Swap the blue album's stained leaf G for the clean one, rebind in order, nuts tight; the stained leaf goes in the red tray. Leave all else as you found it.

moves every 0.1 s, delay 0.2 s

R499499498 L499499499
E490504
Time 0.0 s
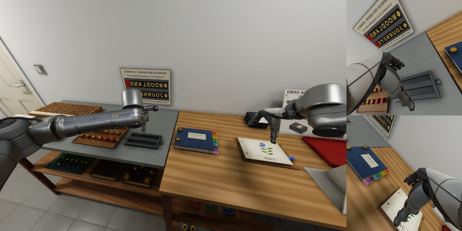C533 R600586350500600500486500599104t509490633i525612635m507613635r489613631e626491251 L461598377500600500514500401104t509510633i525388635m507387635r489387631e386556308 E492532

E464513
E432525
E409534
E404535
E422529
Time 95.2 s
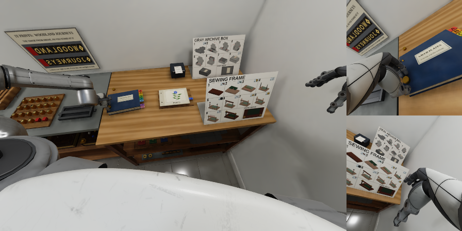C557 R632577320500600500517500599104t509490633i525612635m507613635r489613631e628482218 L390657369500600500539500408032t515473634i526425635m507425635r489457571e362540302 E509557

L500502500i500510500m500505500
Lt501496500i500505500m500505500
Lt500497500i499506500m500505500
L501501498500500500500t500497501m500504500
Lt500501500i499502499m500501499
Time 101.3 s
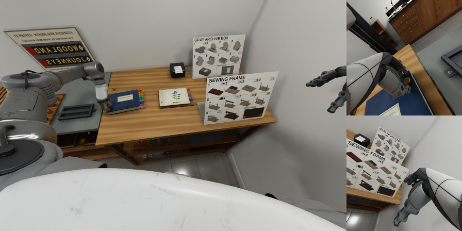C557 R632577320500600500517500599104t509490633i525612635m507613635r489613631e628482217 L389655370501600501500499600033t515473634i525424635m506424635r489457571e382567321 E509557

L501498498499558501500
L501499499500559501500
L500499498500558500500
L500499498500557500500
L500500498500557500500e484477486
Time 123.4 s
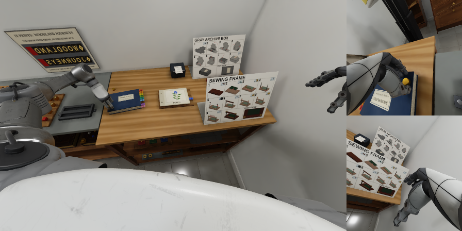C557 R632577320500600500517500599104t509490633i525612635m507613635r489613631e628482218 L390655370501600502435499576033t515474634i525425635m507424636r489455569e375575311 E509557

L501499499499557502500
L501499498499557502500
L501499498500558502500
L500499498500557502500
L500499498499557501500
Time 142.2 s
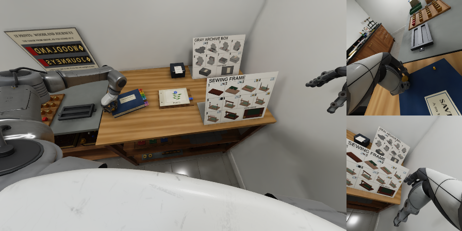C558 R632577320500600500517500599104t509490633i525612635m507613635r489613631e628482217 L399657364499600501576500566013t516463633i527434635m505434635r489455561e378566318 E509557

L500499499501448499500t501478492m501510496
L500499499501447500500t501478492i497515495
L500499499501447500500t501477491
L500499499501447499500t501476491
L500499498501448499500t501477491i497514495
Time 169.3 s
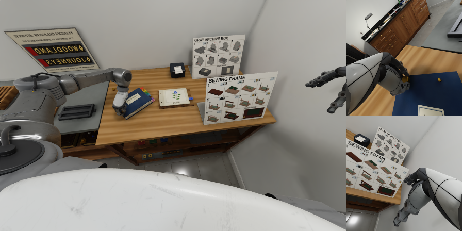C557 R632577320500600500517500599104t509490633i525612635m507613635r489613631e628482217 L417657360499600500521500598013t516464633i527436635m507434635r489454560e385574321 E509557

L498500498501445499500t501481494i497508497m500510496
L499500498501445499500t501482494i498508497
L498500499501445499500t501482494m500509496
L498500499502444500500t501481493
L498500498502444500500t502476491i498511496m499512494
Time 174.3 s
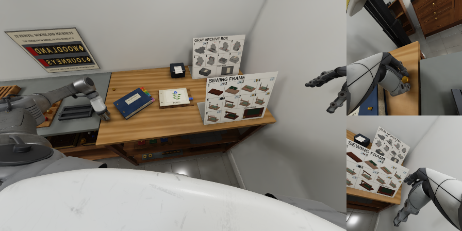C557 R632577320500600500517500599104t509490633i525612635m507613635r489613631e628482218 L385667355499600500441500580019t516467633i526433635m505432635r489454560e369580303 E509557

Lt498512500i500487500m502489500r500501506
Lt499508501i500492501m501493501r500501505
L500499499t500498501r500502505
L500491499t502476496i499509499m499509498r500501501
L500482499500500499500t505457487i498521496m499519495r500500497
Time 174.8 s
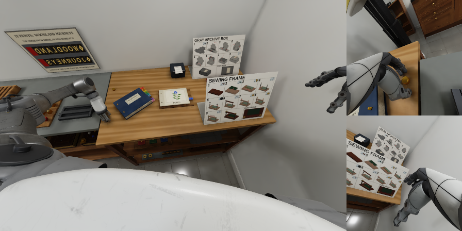C557 R632577320500600500517500599104t509490633i525612635m507613635r489613631e628482218 L385667355500600500441500580050t513483634i525416635m507417635r489456569e369580303 E509557

L499471499500499499500t506450477i498528493m499526491r500500497
L500464499500496500500t497517504i501496502m500495503r500500502
L500458499500489500500
L500454498500482500500
L500451498500475500500m500495501
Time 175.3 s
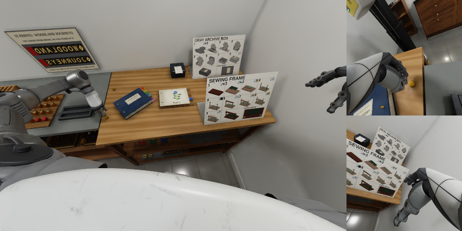C557 R632577320500600500517500599104t509490633i525612635m507613635r489613631e628482218 L385653355500600500437500578007t518454629i525430634m506431632r489457570e365574301 E509557

L499451498500471499500
L499468499500480499500
L500488499
hold
hold
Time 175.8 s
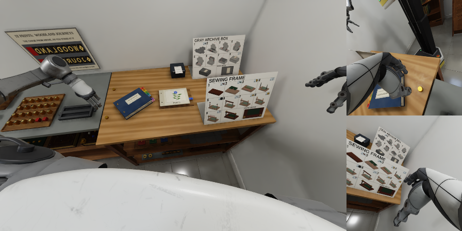C557 R632577320500600500517500599104t509490633i525612635m507613635r489613631e628482219 L384632355500600500412499548040t514478634i526422636m507421635r489456571e356560291 E509557

hold
L511505512500499500500t501497500i500503500m500502500
L521511526t501494500i500506500m500505500
L526514533500499500500t502491500i500509500m500509500
L526514533500499500500t502489500i500507500m500510500
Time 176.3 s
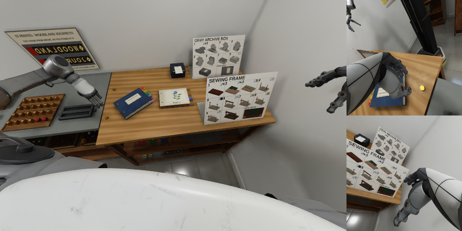C557 R632577320500600500517500599104t509490633i525612635m507613635r489613631e628482219 L387634359500600500412500548038t514476634i526423636m507422635r489456571e358562293 E509557

L525514530500498500500t501496500i500506500m500505500
L521515525t501497500i500505500m500505500
L515517517t500497499i500503499m500502499
L509519510t502480494i499510497m500510496r500500498
L504521504t500499500i500501500m500502500r501500500
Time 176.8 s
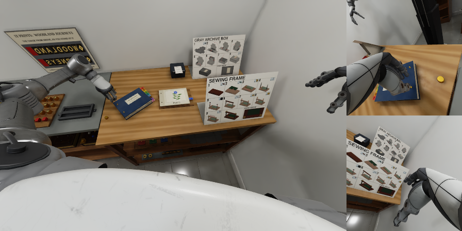C557 R632577320500600500517500599104t509490633i525612635m507613635r489613631e628482217 L399643374501600499411501546017t516467634i526434636m507433635r489456571e371572308 E509557

L502521500t500493498i499504499m500504499r500500499
L501513499t501484493i498509497m499509497r500500498
Lt499505502i500498501m500498501r500500501
hold
Lr500500502
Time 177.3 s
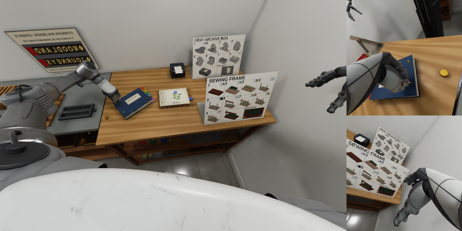C557 R632577320500600500517500599104t509490633i525612635m507613635r489613631e628482218 L401653377501600499411501546000t519451630i524441634m506443632r489456569e377578312 E509557

L500499498t499505501
hold
L500500499
L500505499501499500500
L500511499
L500511498
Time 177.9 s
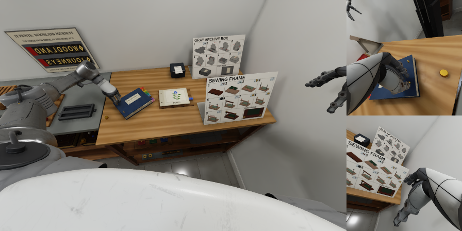C557 R632577320500600500517500599104t509490633i525612635m507613635r489613631e628482218 L401653377500600499411501546012t516464634i525436636m507436635r489456571e377578312 E509557

L499509499
L497504500
L495500501
L492501501500502501500
L489501502500503501500
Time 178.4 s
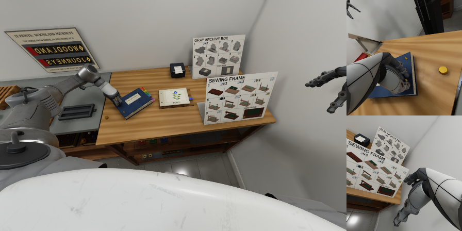C557 R632577320500600500517500599104t509490633i525612635m507613635r489613631e628482218 L400657377501600500411500545012t516463634i525435636m507436635r489456571e378581313 E509557

L487501503500504500500i501500499
L485501502500504500500
L484501502500505501500m501506498
L486501502500507501500m501503499
L488500504501509501500i499500501
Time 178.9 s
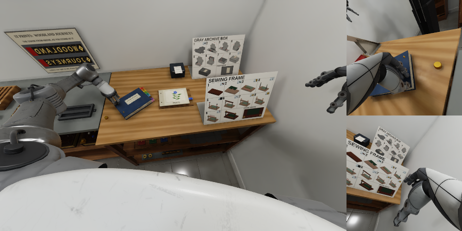C557 R632577320500600500517500599104t509490633i525612635m507613635r489613631e627482218 L395657379501600500413501549013t516464634i526435635m506434635r489456571e381581316 E509557

L489500505501510501500m500499501
L491500505500510501500
L494499503499507501500
L498498502500503501500
Lm500499501e512504505
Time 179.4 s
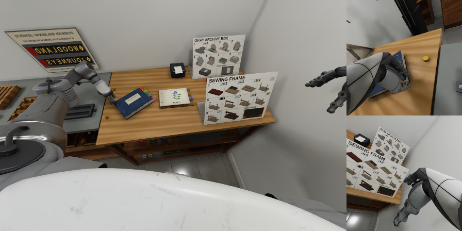C557 R632577320500600500517500599104t509490633i525612635m507613635r489613631e628482218 L389658382501600501422500563012t516464634i525435636m507436635r489456571e394581326 E509557

hold
Lm499500500
Lm500500499
L501498497
hold
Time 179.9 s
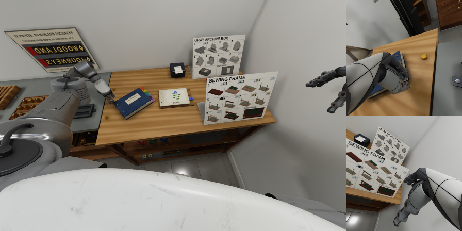C557 R632577320500600500517500599104t509490633i525612635m507613635r489613631e628482218 L388658383500600501424500565013t516464634i525435636m507435636r489456571e402582329 E509557

L501495496t499503500i500497499m500497500
L501487493t499507500i500494500m500493501
L500481489t498509500i500491500m500490501
L502479488500501500500t498511500i500489500m500489500
L508478490500504500500t498511500i500489500m500489500
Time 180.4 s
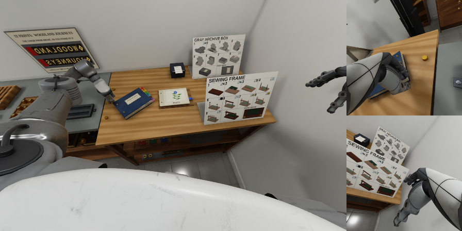C558 R632577320500600500517500599104t509490633i525612635m507613635r489613631e627482217 L388656382500600500424500565018t516467634i525432635m507432635r489456571e392578325 E509557

L517478492500508499500t498511500i500489500m500489500
L527484494500514499500t498511500i500489500m500489500
L535490497499520500500t498511500i500489500m500489500
L541494499499524500500t498511500i500489500m500489500
L544496501500525500500t498511500i500489500m500489500
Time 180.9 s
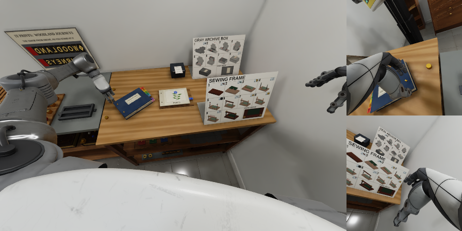C557 R632577320500600500517500599104t509490633i525612635m507613635r489613631e628482218 L395646378500600501433499574052t513483634i525415636m507415636r489456571e381570320 E509557

L544497501500525500500t498511500i500489500m500489500
L544497500499526500500t498511499i500489500m500489500
L544497500499526500500t498511499i500491500m500489499
L544497501500526500500t499510499i500493500m500490500
L544497501500525500500i500494499
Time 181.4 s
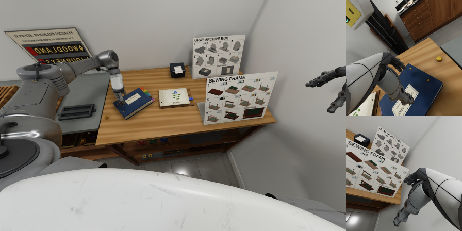C557 R632577320500600500517500599104t509490633i525612635m507613635r489613631e628482218 L420644378500600500479500598091t510502634i525395636m507395636r489456571e394567331 E509557

L544497501499525500500
L544497501500525500500
L541499500500524500500
L532504500500520500500
L523511500500514500500
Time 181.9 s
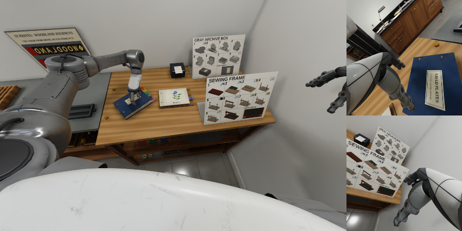C557 R632577320500600500517500599104t509490633i525612635m507613635r489613631e627482217 L442643379500600500522500598104t509510633i525391636m507387636r489456571e408566338 E509557

L512518499500507500500
L503521499
L499513499
L498504499
hold
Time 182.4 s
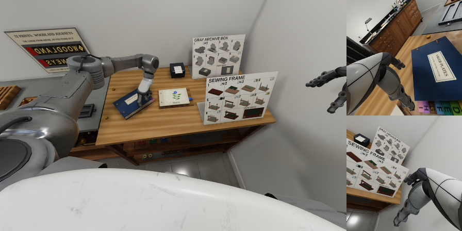C557 R632577320500600500517500599104t509490633i525612635m507613635r489613631e627482217 L453650380499600499543501590104t509510633i525391636m507387636r489456571e420569341 E509557

hold
hold
hold
hold
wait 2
L498499499
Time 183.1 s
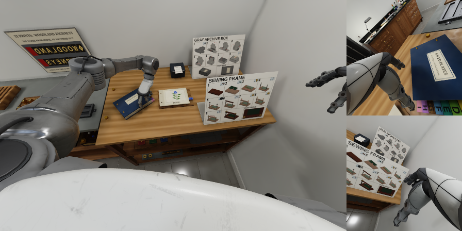C557 R632577320500600500517500599104t509490633i525612635m507613635r489613631e627482217 L453651380499600500543500590104t509510633i525391636m507387636r489456571e420570341 E509557

hold
hold
L499501499
L499508500
L499515501500499499500
L500517500
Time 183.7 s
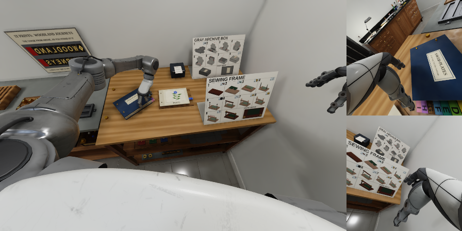C557 R632577320500600500517500599104t509490633i525612635m507613635r489613631e627482217 L452653380499600500543500591104t509510633i525391636m507387636r489456571e421571341 E509557

L499515500501499500500
L498512499501500500500
L498509498500502500500
L495504497500503500500
L493501496500505500500
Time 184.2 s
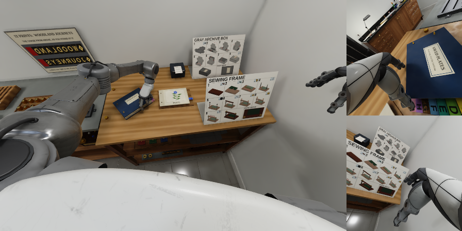C557 R632577320500600500517500599104t509490633i525612635m507613635r489613631e627482217 L452660381500600500542500591104t509510633i525391636m507387636r489456571e424575340 E509557

L490499494501507500500
L488499493501508500500
L485499492500509500500
L483499491499509500500t500496501i503494498
L482500491500509500500i504493498
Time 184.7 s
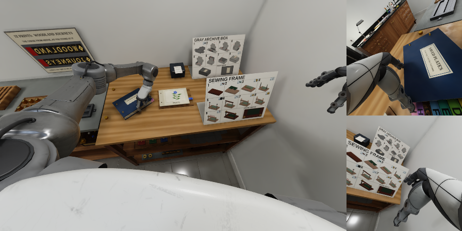C557 R632577320500600500517500599104t509490633i525612635m507613635r489613631e627482217 L448661378500600501552500585104t508513632i523392636m507387636r489456571e419574339 E509557

L483500492500510500500t501495502
L483499493500510500500i504494498
L483499493500510500500t501494502i504496499
L483499493500510500500
L483499494500510500500t501494502
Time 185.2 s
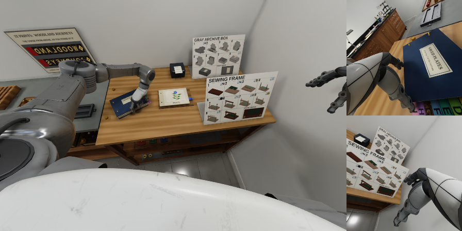C557 R632577320500600500517500599104t509490633i525612635m507613635r489613631e627482217 L441661375500600501566499575104t508512632i525387635m507387636r489456571e411571338 E509557

L483499495499510500500
L482499496499510501500t501494502i503499500
L483500496500509501500
L483500496500509501500i503500500
L484499497500509500500
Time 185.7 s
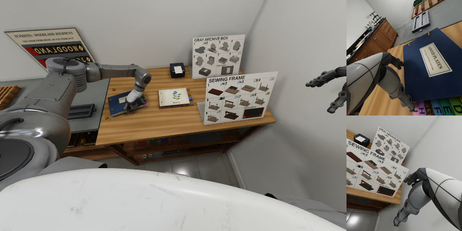C557 R632577320500600500517500599104t509490633i525612635m507613635r489613631e627482218 L432661372500600500579499561104t509511633i526385634m507387636r489456571e403567336 E509557

L485499498500508500500t501493502i502500500
L486500498500508501500i502500500
L486500498500508501500t501493502i502501500
L486500499500507500500t501492502
L488499499500506500500
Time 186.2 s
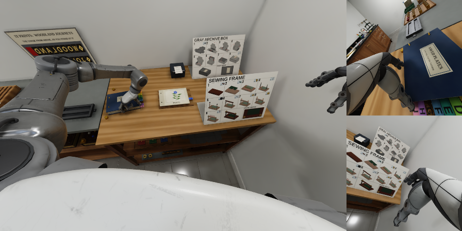C557 R632577320500600500517500599104t509490633i525612635m507613635r489613631e627482218 L426661371500600501586499551104t509511633i526386634m507387636r489456571e399565334 E509557

L494499498500502501500
L500497498500498500500t501490503
L503490498500497500500
L502481498500498500500t501492502
L501473498500498500500i501496498
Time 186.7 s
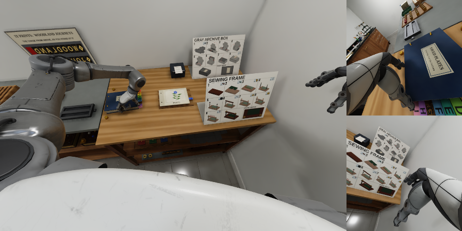C557 R632577320500600500517500599104t509490633i525612635m507613635r489613631e627482218 L424660371500600500588500548104t509510633i527390636m507387636r489456571e397564333 E509557

L501468498t500502499i499496498
L500465499t499507499i498496499
L500462499t499507499
L500461500
L500463500t500502500
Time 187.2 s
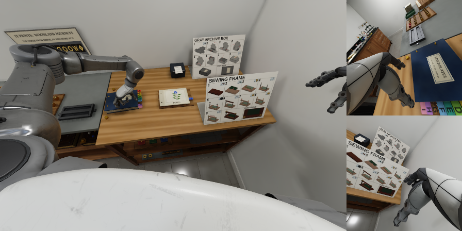C557 R632577320500600500517500599104t509490633i525612635m507613635r489613631e628482218 L425644370500600501587499550102t509507634i526390636m507387636r489456571e394555333 E509557

L500477499
hold
hold
hold
L499500499
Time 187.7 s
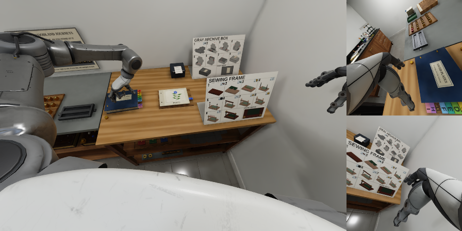C557 R632577320500600500517500599104t509490633i525612635m507613635r489613631e627482218 L425632370500600500587500550104t509510633i526388635m507387636r489456571e391547332 E509557

hold
B500499505
B501497513
B502494523
B503492532
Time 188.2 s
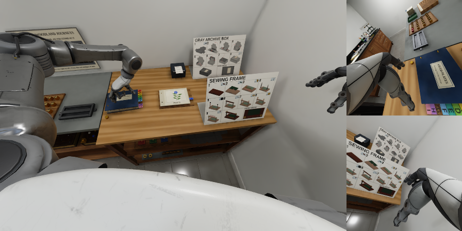C557 R632577320500600500517500599104t509490633i525612635m507613635r489613631e627482217 L425632370500600500587500550104t509510633i526388635m507387636r489456571e392548332 E509557

B503490541
B504489548
B505487556
B506485563
B506484569
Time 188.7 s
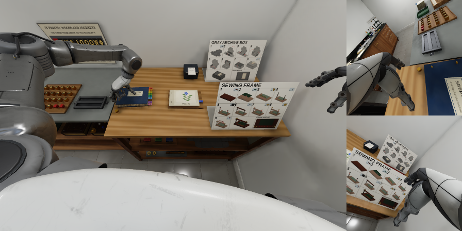C557 R632577320500600500517500599104t509490633i525612635m507613635r489613631e627482215 L425632370500600500587500550104t509510633i526388635m507387636r489456571e393548334 E509557

B506483573
B507482577
B507481580
B507481582
B507481581
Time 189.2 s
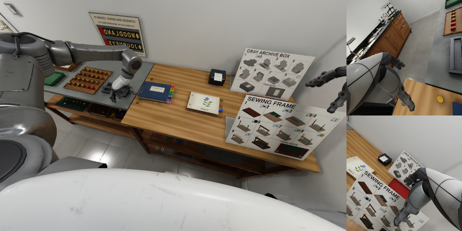C557 R632577320500600500517500599104t509490633i525612635m507613635r489613631e626482214 L425632370500600500587500550104t509510633i526388635m507387636r489456571e394548335 E509557

B508481581
B508481579
B507482576
B506483572
B506485566
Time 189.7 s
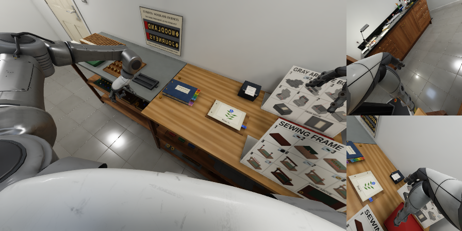C557 R632577320500600500517500599104t509490633i525612635m507613635r489613631e626482214 L425632370500600500587500550104t509510633i526388635m507387636r489456571e393548335 E509557

B505486560
B504488553
B504489546
B504491538
B502493528
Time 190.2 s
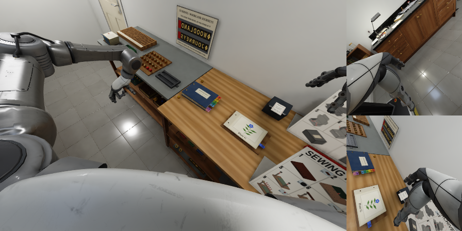C557 R632577320500600500517500599104t509490633i525612635m507613635r489613631e627482215 L425632370500600500587500550104t509510633i526388635m507387636r489456571e392547333 E509557

B501496519
B501498510
hold
hold
hold
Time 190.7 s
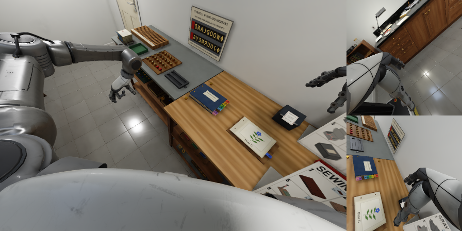C557 R632577320500600500517500599104t509490633i525612635m507613635r489613631e627482218 L425632370500600500587500550104t509510633i526388635m507387636r489456571e391547332 E509557

hold
R500502498 L500502499
R499509498e503511502 L499509499e502510501
R499517499e503520503 L499517499e502519501
R499523499e504526502 L499523499e502524501
R499523499e504526502 L500523499e502524501
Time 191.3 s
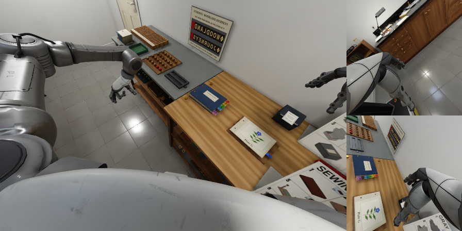C557 R632578320500600500517500599104t509490633i525612635m507613635r489613631e628483218 L425633371500600500587500550104t509510633i526388635m507387636r489456571e391548332 E509557

R499520498e501522502 L500520499e501522501
R499513498e495514503 L499513498e500517500
R499504498 L499504498
hold
hold
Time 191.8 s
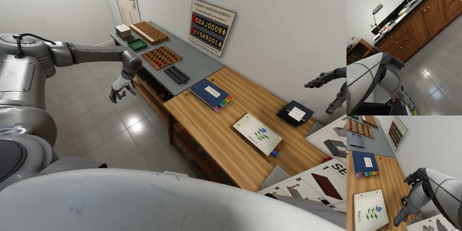C558 R632577320500600500517500599104t509490633i525612635m507613635r489613631e627482217 L425632370500600500587500550104t509510633i526388635m507387636r489456571e391548331 E509557

hold
hold
Lt500499500i500499500
Lt502484504i502489495m500494499r500501503
Lt507455505i505477488m500476494r499499524
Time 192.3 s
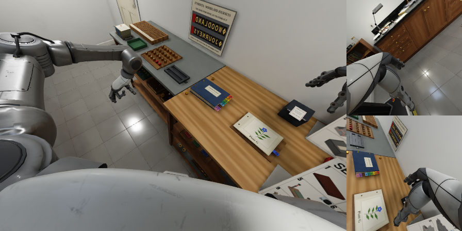C557 R632577320500600500517500599104t509490633i525612635m507613635r489613631e627482218 L425632370500600500587500550104t509510633i526388635m507387636r489456571e391548332 E509557

Lt513423494i509463475m499457483r495465555
Lt514422482i509468474m499453473r488408545
Lm499469476r487392508
Li503490488m500486485r491421478
Lt502490493r497466475
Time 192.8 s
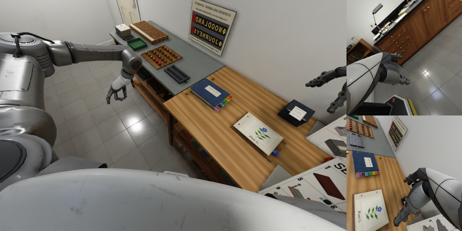C557 R632577320500600500517500599104t509490633i525612635m507613635r489613631e628482218 L425632370500600500587500550075t520440632i534352612m507344620r485423628e391548332 E509557

Lt501494496m500497496r499489488
hold
R500498500501499500500
R500494505504496499500 Lr500499499
R501490510507492497500
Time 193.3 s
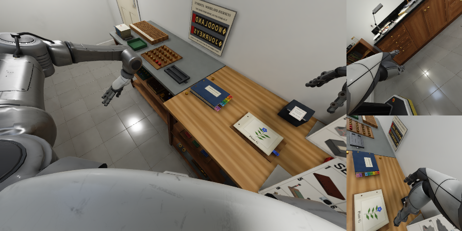C557 R632577320500600500516500599104t509490633i525612635m507613635r489613631e628482218 L425632370500600500587500550059t526412617i537342601m506332608r475341602e391548332 E509557

R501486514510489496500
R501482518513485495500
R499478522515481493500
R497476523517479490500e519525495
R493475523520476488500e522532495
